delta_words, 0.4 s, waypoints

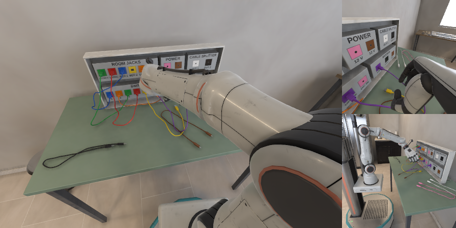R 24 451 581, -17 87 46, 94 0 34, 13, tips 24 43 155, 24 91 157, 9 62 106, -14 57 94, -30 56 85. Base. Camera 583, 0 70 72, 100 0 0

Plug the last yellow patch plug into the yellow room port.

R right 15 down 52 away 22 ccw 3 open 1t500500500i499500500m500500500r500500500l500500500 B500500500
